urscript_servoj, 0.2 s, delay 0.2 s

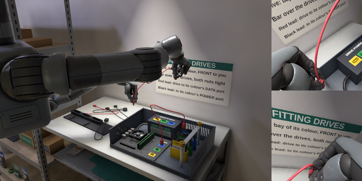R joints 84 35 -76 68 68 -48 67, 774 3 324, 3 37 -93, 100 -2 3, 0, tips 17 39 123, 24 55 126, 6 44 119, -14 43 56. L joints 19 20 -14 105 22 -79 38, 614 174 172, -2 -30 -95, -99 -10 6, 0, tips 16 -42 122, 24 -57 126, 6 -45 121, -14 -42 57. Torso joints 712. Base. Camera 10 -790 636, 51 79 -34, 83 -55 -3
servoj([1.4707, 0.6163, -1.3207, 1.1901, 1.1943, -0.8393, 1.1684]) # right
rq_move(255) # right
set_thumb([0.017, 0.039, 0.123]) # right
set_index([0.024, 0.055, 0.126]) # right
set_middle([0.006, 0.044, 0.119]) # right
set_ring([-0.014, 0.043, 0.056]) # right
servoj([0.3287, 0.3565, -0.2461, 1.8385, 0.3759, -1.3830, 0.6577]) # left
rq_move(255) # left
set_thumb([0.016, -0.042, 0.122]) # left
set_index([0.024, -0.057, 0.126]) # left
set_middle([0.006, -0.045, 0.121]) # left
set_ring([-0.014, -0.042, 0.057]) # left
set_torso([0.712])
set_base([0.000, 0.000, 0.0000])

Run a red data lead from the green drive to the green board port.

servoj([1.4267, 0.7296, -1.3505, 1.3086, 1.1346, -0.8205, 1.2661]) # right
set_thumb([0.027, 0.076, 0.103]) # right
set_index([0.022, 0.020, 0.107]) # right
set_middle([0.006, 0.035, 0.113]) # right
set_ring([-0.013, 0.043, 0.056]) # right
servoj([0.2784, 0.2725, -0.3053, 1.9142, 0.0932, -1.4340, 0.9420]) # left
set_thumb([0.023, -0.078, 0.100]) # left
set_index([0.022, -0.029, 0.113]) # left
set_middle([0.006, -0.034, 0.113]) # left
set_ring([-0.013, -0.042, 0.057]) # left
set_torso([0.714])
set_base([0.000, 0.000, -0.0001])
